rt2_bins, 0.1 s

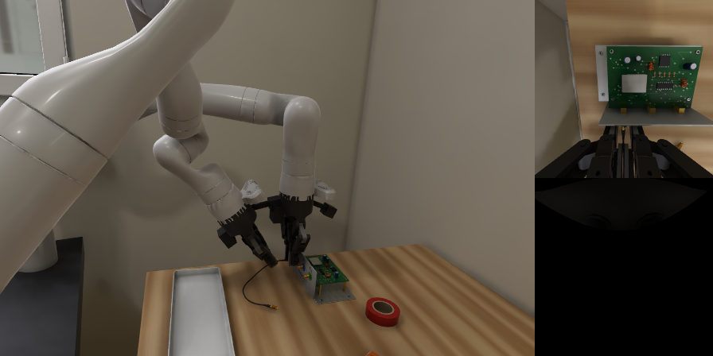R 550 -75 52, 57 -13 -81, -22 -98 0, 1. L 604 -86 57, 0 0 -100, -18 -98 0, 16. Camera 236 -654 425, 44 85 -28, 89 -45 5

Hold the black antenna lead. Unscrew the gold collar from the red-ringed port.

0 128 128 128 128 128 128 254 128 129 128 116 130 127 253
